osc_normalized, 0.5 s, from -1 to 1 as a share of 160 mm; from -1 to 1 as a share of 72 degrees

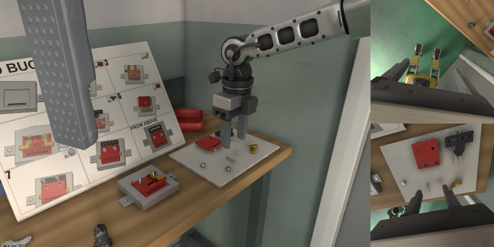R 338 -564 60, 0 1 -100, -34 -94 -1, 51. L 279 -22 320, 0 0 -100, 0 -100 0, 110. Camera 180 -6 369, 42 -80 -42, -89 -45 -3

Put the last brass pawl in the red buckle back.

[-0.254, -0.319, -0.075, 0.002, -0.001, 0.287, 0.07, 0.000, 0.000, 0.000, 0.000, 0.000, 0.000, -1.00]
